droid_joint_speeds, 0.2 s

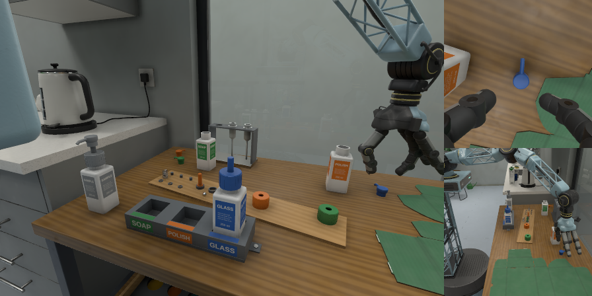R joints 14 78 -37 55 44 59 26, 827 -433 90, 0 0 -100, 25 -97 0, 53, tips 0 -39 176, 30 125 157, 0 37 178, -30 122 160. Torso joints 643. Base. Camera 130 -193 339, 89 33 -32, 35 -94 0

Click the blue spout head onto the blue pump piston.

[0.03, 0.06, 0.01, -0.07, 0.00, 0.00, 0.01, 0.66, 0.000, 0.009, 0.000, 0.000, 0.000, 0.000, 0.000, -0.012, 0.000, 0.000, 0.000, 0.000, -0.002, 0.000, 0.000, 0.00]
